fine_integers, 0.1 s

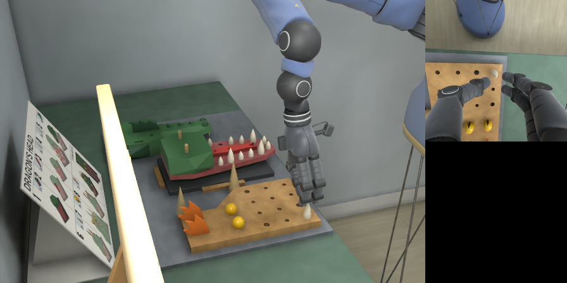R 542 122 100, -10 15 -98, -12 98 16, 22, tips 0 -23 176, 15 21 178, -15 22 178. Base. Camera 869 1090 809, -10 -87 -49, -99 13 -3
54188,12208,10042,1892,-30372,-2440,2219,0,-2307,17637,1517,2144,17813,-1517,2181,17825,0,0,0

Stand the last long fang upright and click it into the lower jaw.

54207,12306,9442,2178,-30654,-1720,2247,0,-2260,17626,1517,2165,17822,-1517,2197,17809,-3,9,2
